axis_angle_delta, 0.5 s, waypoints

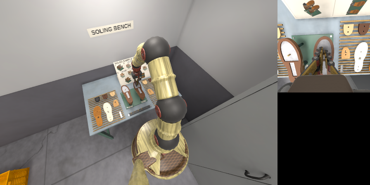R 604 -73 153, 0 0 -100, -1 -100 0, 4. Base. Camera 42 162 955, 48 -22 -85, -41 -91 0

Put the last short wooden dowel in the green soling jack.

position: 0.0 0.0 -0.6; rotation: 0.08 1.00 0.03 0.2; gripper: 1.6
base: 0.0 0.0 0.0
